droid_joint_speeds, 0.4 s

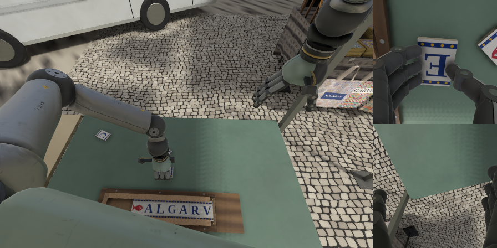R joints 132 28 -123 101 -72 33 68, 532 -174 453, 0 0 -100, 0 100 0, 126, tips 0 -75 145, 23 74 147, 0 74 147, -23 74 147. L joints 78 37 -122 109 -55 -20 -9, 386 187 58, -2 0 -100, 98 22 -2, 30, tips 0 24 144, 23 -25 146, 0 -25 146, -23 -24 146. Torso joints 911. Base. Head 14 53. Camera 128 19 809, 58 14 -80, 24 -97 0

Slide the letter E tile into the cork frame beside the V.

[0.00, 0.00, 0.00, 0.00, 0.00, 0.00, 0.00, 0.00, 0.000, 0.000, 0.000, 0.000, 0.000, 0.000, 0.000, 0.000, 0.000, 0.000, 0.000, 0.000, -0.25, -0.51, 0.32, -0.01, -0.39, -0.19, 1.96, 0.87, 0.000, 0.000, 0.000, 0.000, 0.000, 0.000, 0.000, 0.000, 0.000, 0.000, 0.000, 0.000, 0.000, 0.000, 0.000, 0.000, 0.00, 0.00]
